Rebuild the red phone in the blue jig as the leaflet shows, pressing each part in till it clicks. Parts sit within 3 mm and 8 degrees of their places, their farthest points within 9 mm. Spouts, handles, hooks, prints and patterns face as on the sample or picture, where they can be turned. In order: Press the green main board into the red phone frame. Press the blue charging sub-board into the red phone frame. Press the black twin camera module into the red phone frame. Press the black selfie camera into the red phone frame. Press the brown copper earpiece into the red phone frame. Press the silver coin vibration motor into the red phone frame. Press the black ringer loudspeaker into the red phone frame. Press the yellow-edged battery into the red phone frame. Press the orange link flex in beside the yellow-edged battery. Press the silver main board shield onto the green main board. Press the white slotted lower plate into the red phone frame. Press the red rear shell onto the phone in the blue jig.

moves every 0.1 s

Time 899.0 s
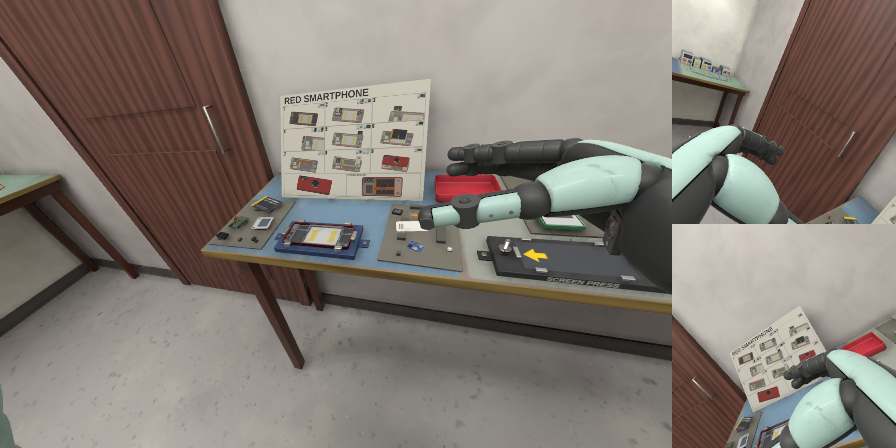C536 R518525290414516548549507587081t513490603i518589604m503590605e605557249 L402513284547535581587500450080t513510603i518411604m503411605e459484275 E524518

R500499499 L500499499
R500496498 L499497498
R499491497e504488492 L499492497e500497503
R499486497501500500500e506479486 L499486496501500500500e499491503
R498481496e505476483 L499482495e498486503
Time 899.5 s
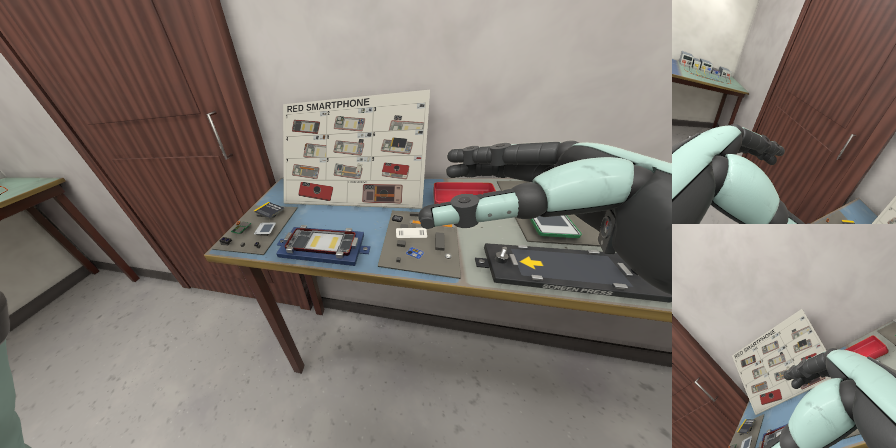C535 R519526291414516548550507587081t513490603i518589604m503590605e607556248 L403514286547534581587501450080t513510603i518411604m503411605e460487277 E524518

R499477496e503475483 L499479496e500485505
R500474498e502472483 L499475498e501485505
R500475499500500499500e501473484 L500474499500500499500e502486504
R500476500e500476486 L500475498501500499500e502484502
R500478500e500479486 L498476495e499480497
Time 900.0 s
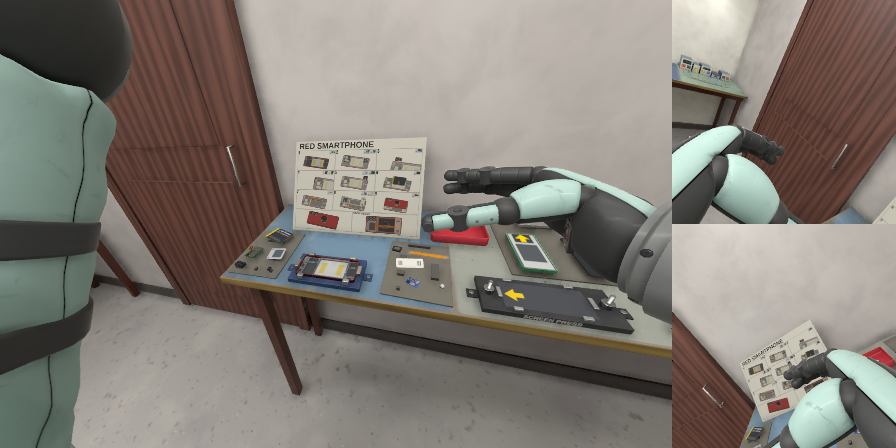C531 R523529300414516549550506586081t513490603i518589604m503590605e612557248 L407517296548533581586501449080t513510603i518411604m503411605e464494287 E524518

R500478499e500478487 L495473489503500499500e497475491
R500479498e500480488 L494472487503500499500e496475489
R500481498e499482489 L495475488503500499500e496476490
R500480500e499481489 L496474488503500499500e496475489
R500479501e498480490 L495472488503500499500e495474488
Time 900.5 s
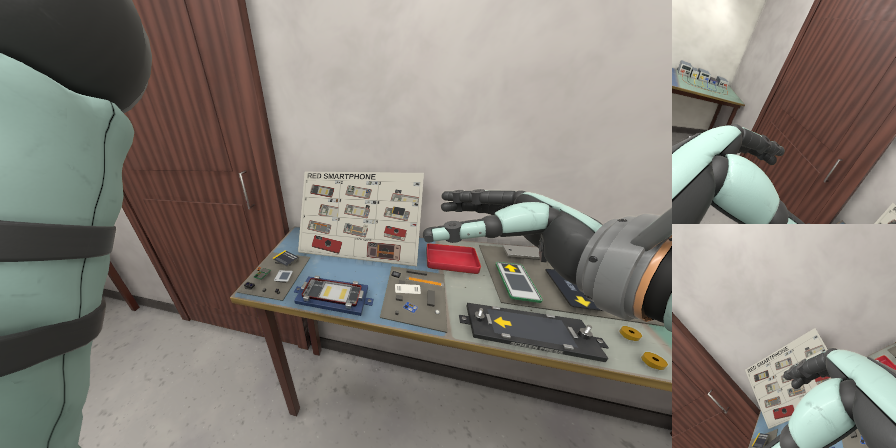C527 R527533309415516549551506586081t513490603i518589604m503590605e615560249 L408517298549528583586502449080t513510603i518411604m503411605e465494289 E524518

R500479499e498479490 L495472487503500499500e495474488
R500479499e499479490 L495474487503500499500e495475489
R500479499e498480491 L495474488503500499500e495476489
R500480500e498481492 L495475490502500498500e496476490
R500480500e498480492 L495475490502500499500e496476490
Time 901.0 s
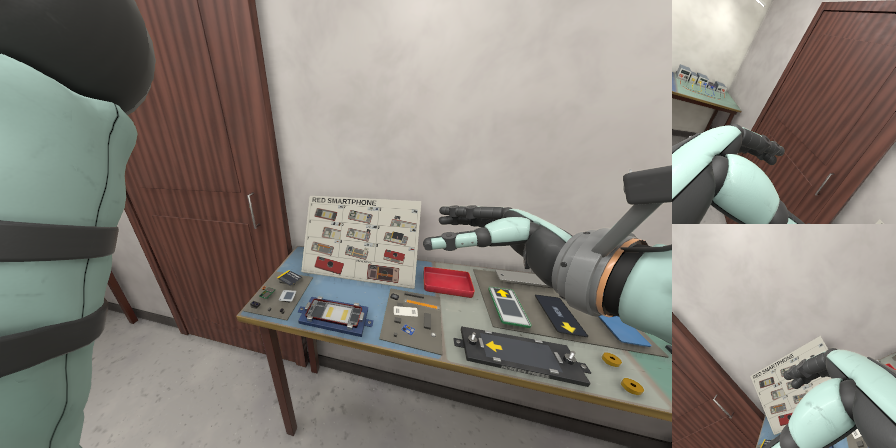C524 R531535316415516550551506586081t513490603i518589604m503590605e617562251 L409517300550522584586502449080t513510603i518411604m503411605e465492289 E524518

R500480500e498480492 L496476490502500499500e496477491
R500480500e498480493 L496476490502500499500e496477491
R500480499500500501500e498480493 L496477491502500499500e496477491
R501481499e499481493 L496477491502500499500e496477492
R501483500e499482494 L497479492502500499500e496478493
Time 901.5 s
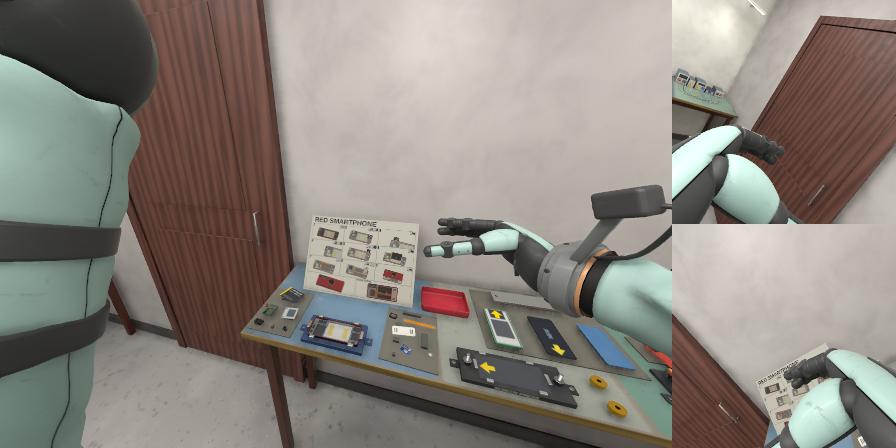C522 R534538322415516550551506586081t513490603i518589604m503590605e619563253 L409517301550518585586503449080t513510603i518411604m503411605e465492289 E524518

R500487500499500500500e498485494 L498485494e496479495
R500493500e499490497 L499491496e498487498
hold
R500499500
hold
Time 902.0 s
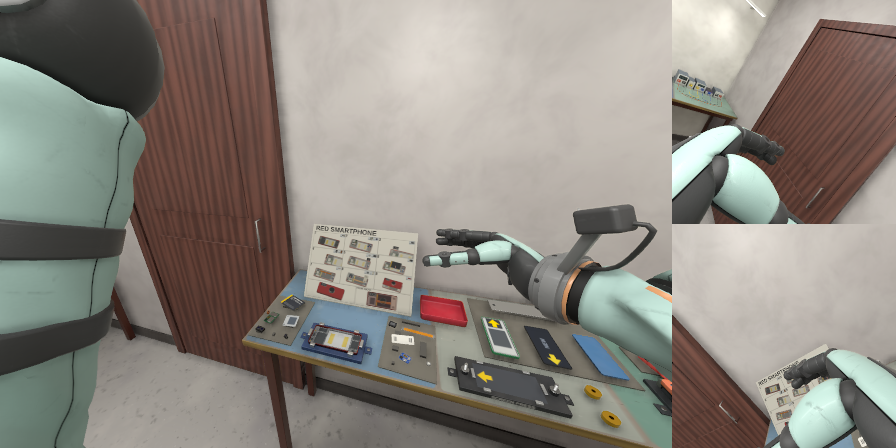C521 R535541324415516550551507586081t513490603i518589604m503590605e619563253 L410519302550518585586502449080t513510603i518411604m503411605e464491290 E524518

hold
hold
B501501500
L499498498 B505504501
B513510503
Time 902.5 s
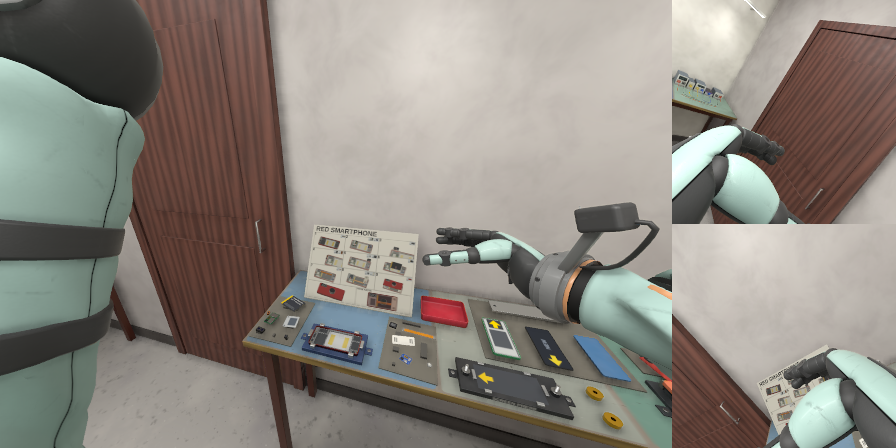C521 R535540325415516550551507586081t513490603i518589604m503590605e619563254 L410518302550517585586503449080t513510603i518411604m503411605e464491290 E524518

B521517506
B528523508
B534528509
B540532510
B545536512
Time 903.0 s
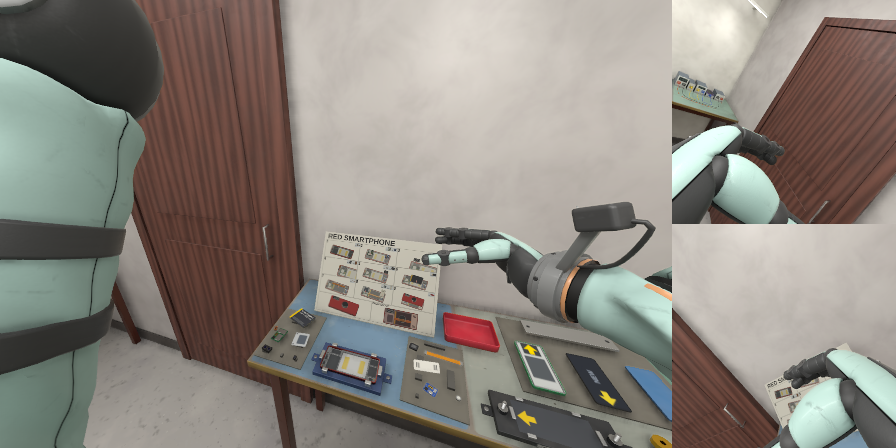C521 R535540325415516550551507586081t513490603i518589604m503590605e620563250 L410519302550518585586502449080t513510603i518411604m503411605e465491287 E524518

B548539513
B550541513
B551542513
B551542513
B549540513
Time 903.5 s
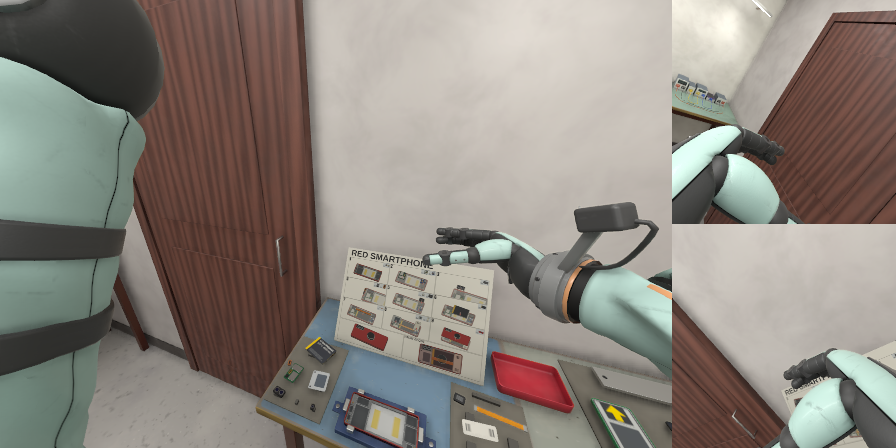C521 R535540324415516550551507586081t513490603i518589604m503590605e620563248 L410519302550518585586502449080t513510603i518411604m503411605e466491286 E524518

B546537512
B542534511
B537530510
B531525508
B524520506
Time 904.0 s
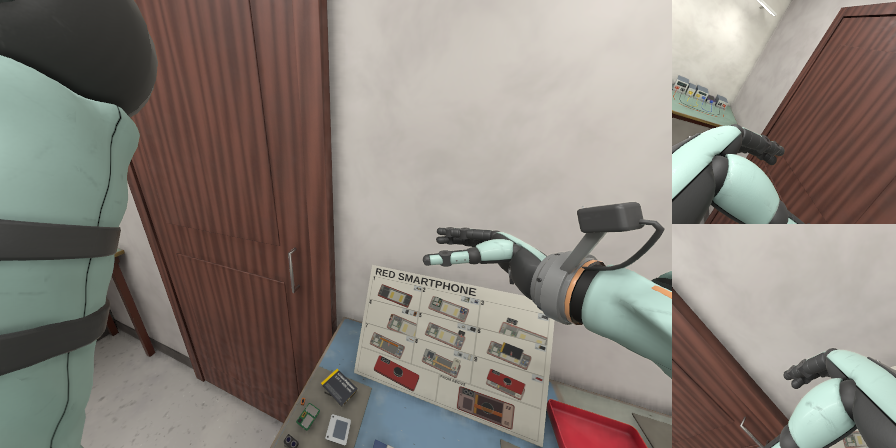C522 R534540324415516550551507586081t513490603i518589604m503590605e620563251 L410519301550518585586502448080t513510603i518411604m503411605e464490287 E524518

B516513504
B509507502
hold
hold
hold
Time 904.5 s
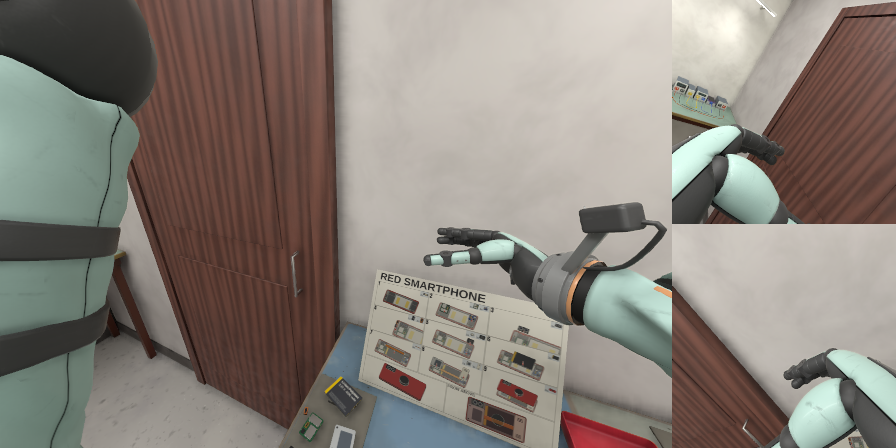C521 R535540324415516550551507586081t513490603i518589604m503590605e619563253 L410518302550517585586503448080t513510603i518411604m503411605e464490289 E524518

hold
hold
hold
hold
hold
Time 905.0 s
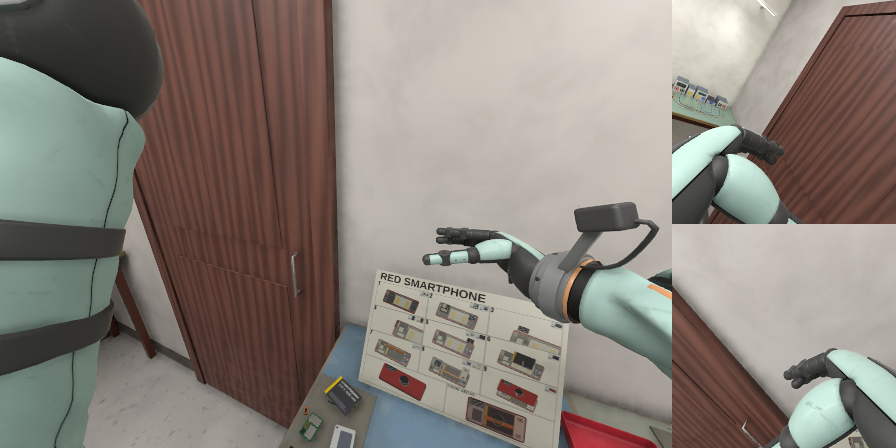C521 R535540324415516550551507586081t513490603i518589604m503590605e619563252 L410519302550518585586502449080t513510603i518411604m503411605e465491289 E524518

hold
E492507
E468526
E436552
E404578
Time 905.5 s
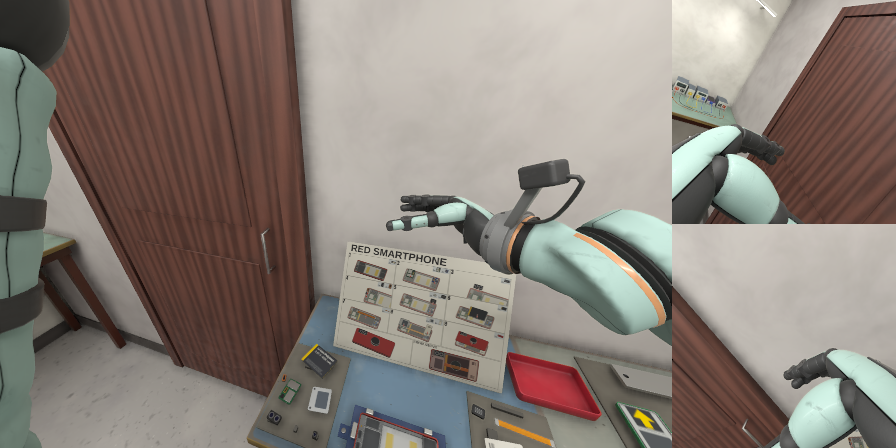C529 R518537329408516535536507593081t513490603i518589604m503590605e614560272 L399515286535518592593503464080t513510603i518411604m503411605e455488283 E514526

L500499499 E384595
E379598
E393587
E423563
R500499499
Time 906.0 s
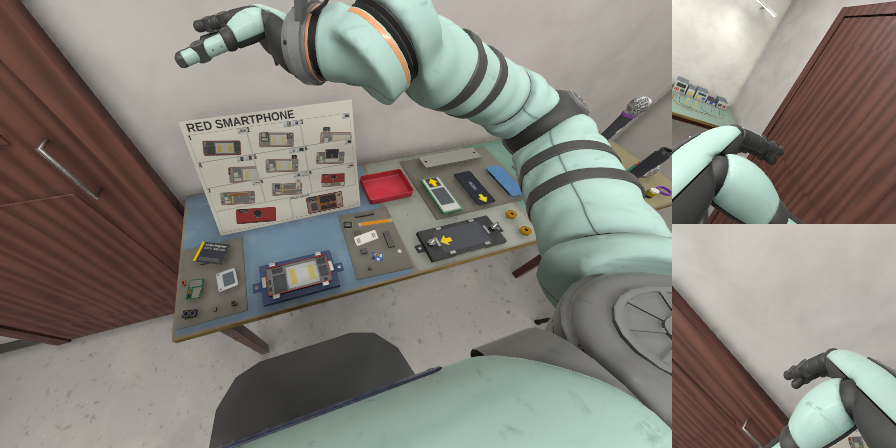C556 R462528326403516480481507598081t513490603i518589604m503590605e573551329 L384506226481517597598503519080t513510603i518411604m503411605e433478253 E482553

hold
hold
hold
hold
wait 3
Li499500500m500510501
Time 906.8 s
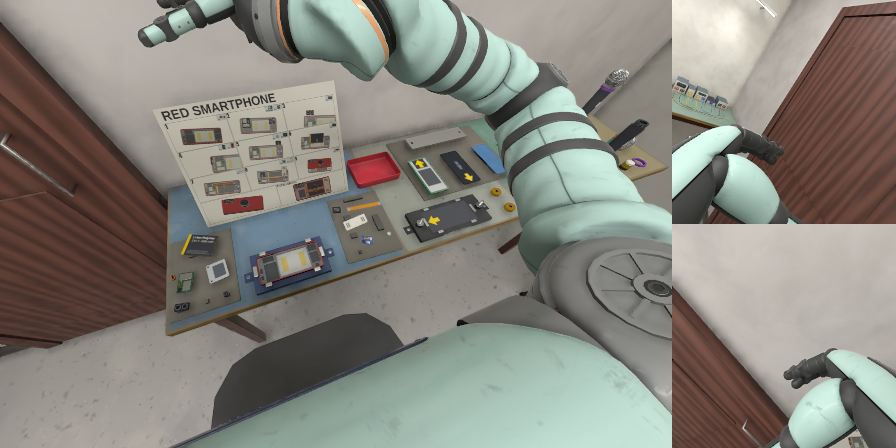C557 R458528325404516476477507597081t513490603i518589604m503590605e569550332 L384506222477517596597503523080t513510603i518411604m503411605e432478251 E480554

Li497500500m500536490
Li496500500m501549469
Li496500500m502537462
Lm501517471
hold
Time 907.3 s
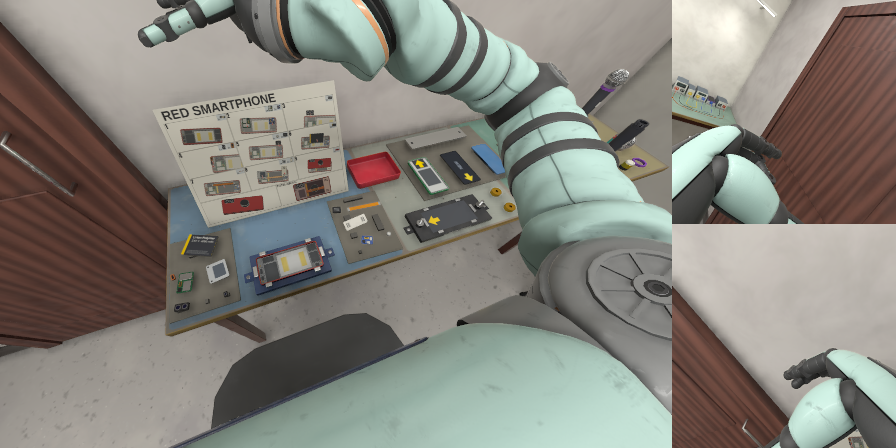C557 R458528325404516476477507597081t513490603i518589604m503590605e569550332 L384506222477518596597503523061t513510603i513411604m505463568e432478251 E480554

Lm500502494
Lm500500496
hold
L500500498499500500500
L499503498496499499500
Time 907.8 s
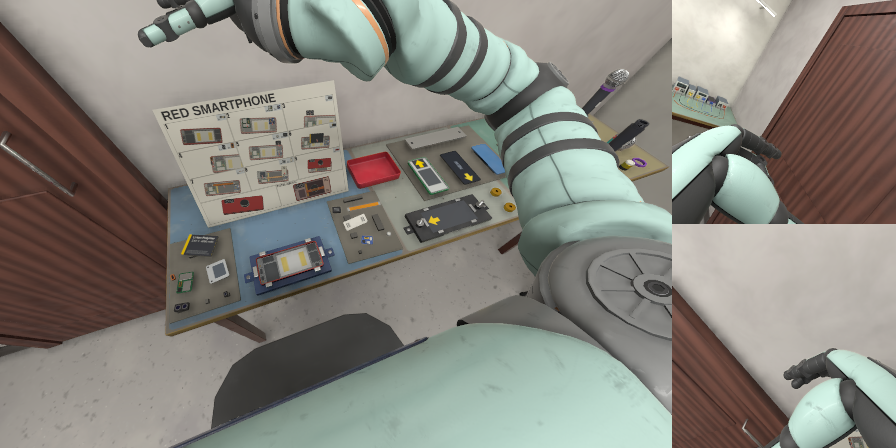C557 R458528325404516476477507597081t513490603i518589604m503590605e569550332 L384506222477519595597503523061t513511603i513411604m505463563e432478251 E480554

L498507498493498497500
L498511497490497496500
L497514495486496495500
L497516493483495494500
L498518491481494493500e476520517
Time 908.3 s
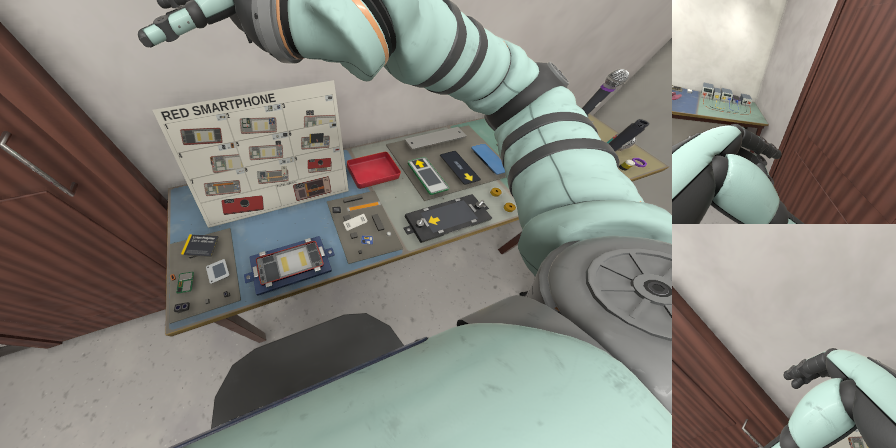C557 R458528325404516476477507597081t513490603i518589604m503590605e569551332 L382515219473545585595500530061t513511603i513411604m505463563e425483257 E480554

L500520487478494492500e472524518
L502522484475493490500
L504521481472492488500
L507519478470492486500e467537515
L511516475468492485500e465542512
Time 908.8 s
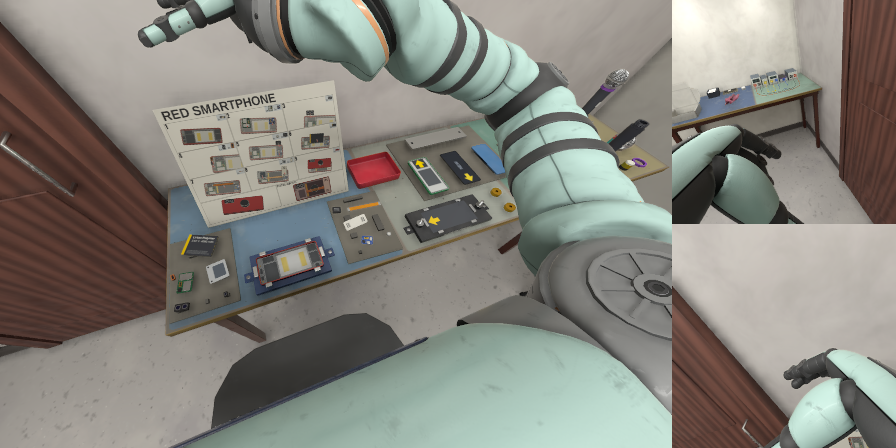C557 R458528325404516476477507597081t513490603i518589604m503590605e569550332 L385529208479586546590499544061t513511603i513411604m505463563e409500265 E480554

L516512472466491483500e465546509
L521507471465489481500e464551505
L526499473464488479500e465553498
L531491476464486476500e466556493
L535484480463484475500e468557485
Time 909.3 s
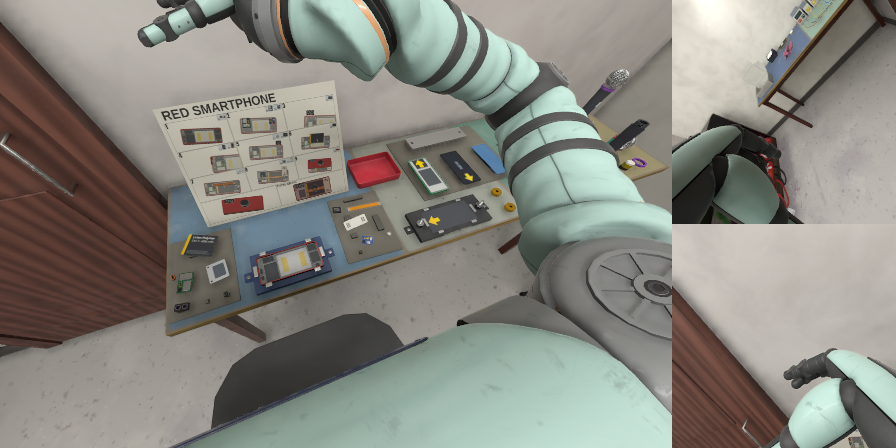C557 R458528324404516476477507597081t513490603i518589604m503590605e569550332 L400529192515596478577502564061t513511603i513411604m505463563e389527265 E480554

L538476489463483474500e470556477
L540469500464480473500e472555470
L540466512465477473500e475553463
L538464527465474473500e480548457
L535466542466471474500e483544451
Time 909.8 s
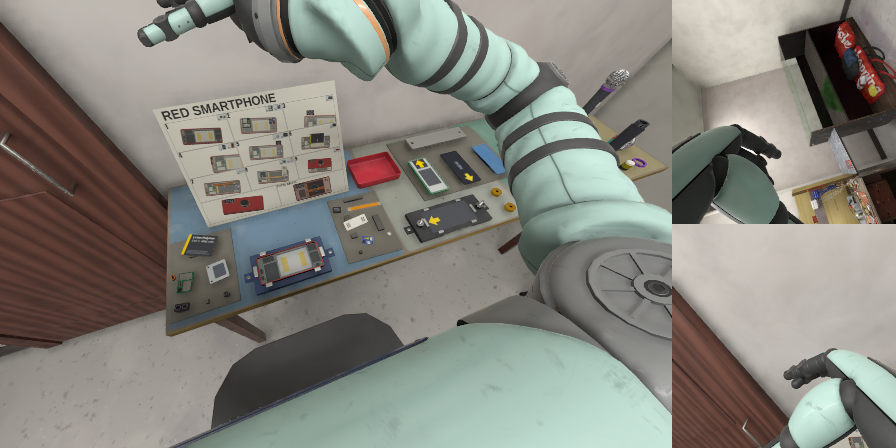C557 R458528324404516476477507597081t513490603i518589604m503590605e569550332 L423510198572544446550521584061t513511603i513411604m505463563e375555247 E480554

L530473556467468476500e487538446
L523482568468465480500e491530443
L516495577469463484500e495522442
L508512583470462487500e499514441
L500530584471462492500e501506442
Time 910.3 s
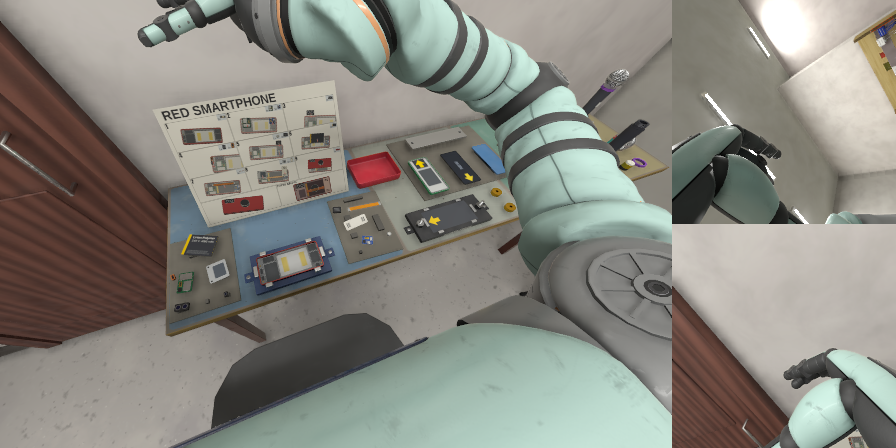C557 R458528324404516476477507597081t513490603i518589604m503590605e569550332 L432507242600494498506563577061t513511603i513411604m505463563e371570216 E480554

L493548581471462497500e503498444
L489566583471458499500e505489450
L488574591479450500500e502477467
L488572589490446507500e497468487
L483568578495447517500e496469501
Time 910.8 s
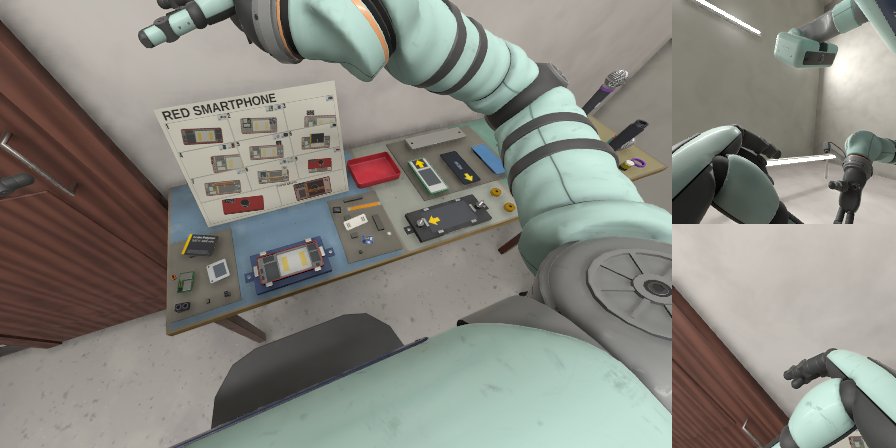C557 R458528325404516476477507597081t513490603i518589604m503590605e569550333 L424545292564506576456584531061t513511603i513411604m505463563e371563197 E480554

L476567565493452525500e496470505
L473562548488460527500e497474507
L474555532485468525500e498480509
L477548519482476523500e498481509
L481546508480483522500e498484508
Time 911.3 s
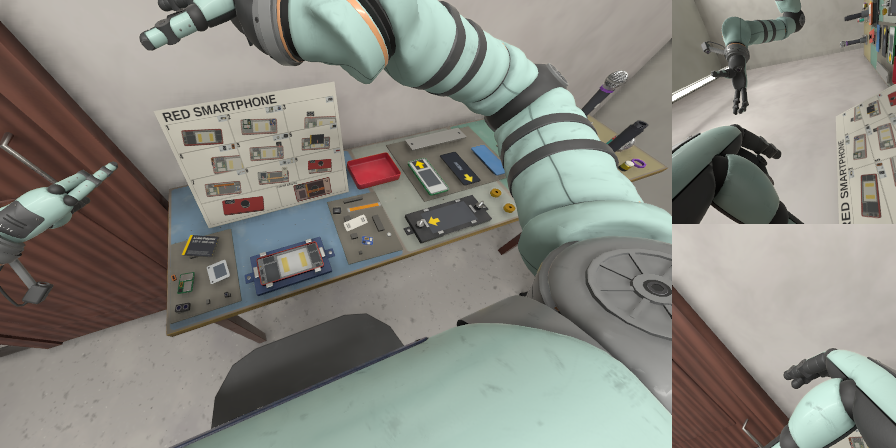C557 R458528325404516476477507597081t513490603i518589604m503590605e569550332 L407579314499542591420554474061t513511603i513411604m505463563e370551201 E480554

Re499501500 L485544499478489521500e499487508
Re499500500 L489541491477494520500e499487506
Re499501500 L491539484478498518500e500489505
L494534480479501515500e500489505
L497528477480504512500e500490503
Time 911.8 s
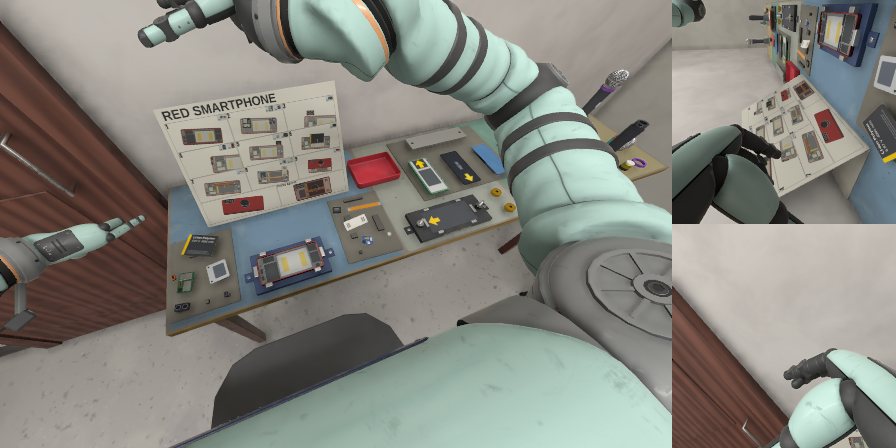C557 R458528324404516476477507597081t513490603i518589604m503590605e569551332 L401602306474570567410509456061t513511603i513411604m505463563e370545203 E480554

L499523476482506510500e500492502
L501519477485506508500e500494501
L502515480487506506500e500495503
L502511483489506504500e500498502
L502506486492505502500e500497500
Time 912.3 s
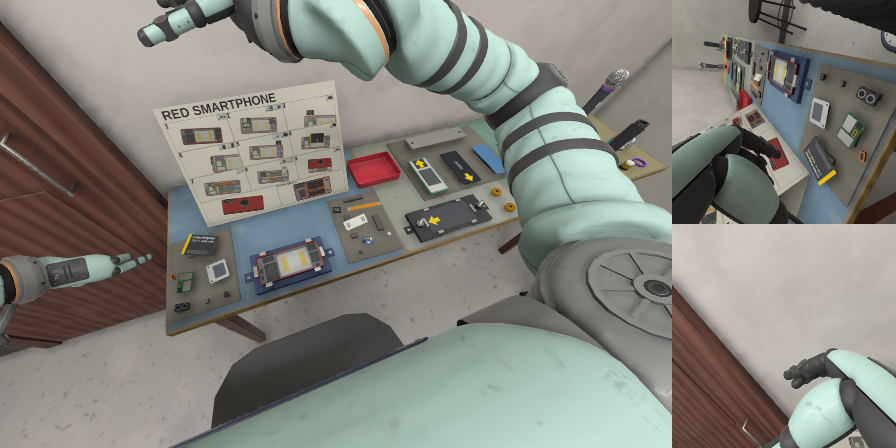C557 R458528324404516476477507597081t513490603i518589604m503590605e569550332 L400612294472581551406488468061t513511603i513411604m505463563e370541204 E480554

L502503490494503501500
L501501494497502501500
hold
hold
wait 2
L502498499
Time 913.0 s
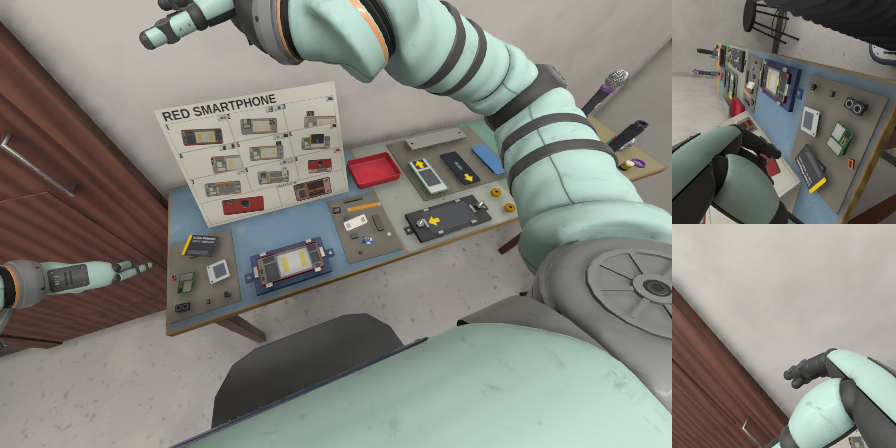C557 R458528325404516476477507597081t513490603i518589604m503590605e569551332 L400614292472583549405486471061t513511603i513411604m505463563e370541204 E480554

L503497499
hold
hold
L501498499
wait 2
Ri499500500m500494500
Ri497500500m500472495
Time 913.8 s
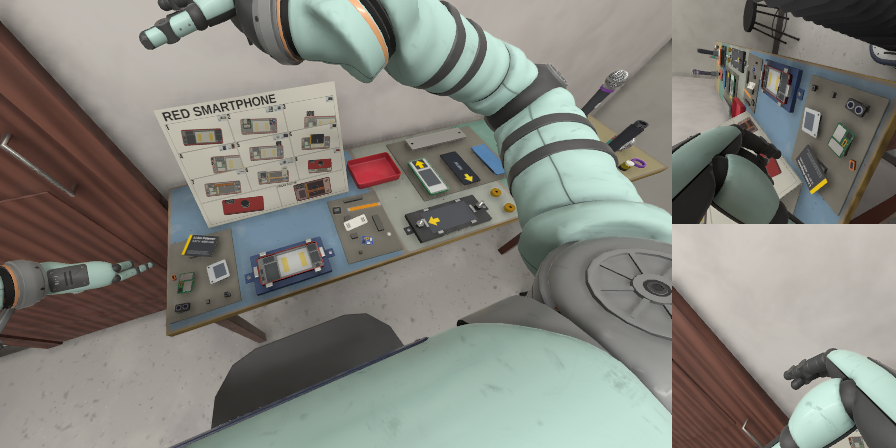C557 R458528325404516476477507597081t513490603i517589604m503585605e569551332 L401614292472583549405486470061t513511603i513411604m505463563e370540204 E480554

Ri496500500m501453477
Ri496500500m502457464
Rm503477467
Rm501493481
Rm500498492
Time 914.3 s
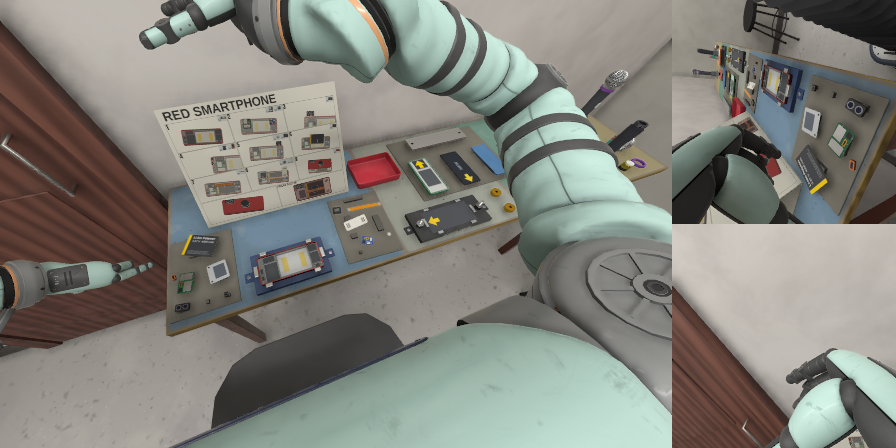C557 R458528325404516476477507597060t513490603i513588604m505537566e569551332 L401614292472583549405486470061t513511603i513411604m505463563e370540204 E480554

Rm500499495
hold
R502500499499500500500m500500498
R502503498498499499500
R502507496496497498500
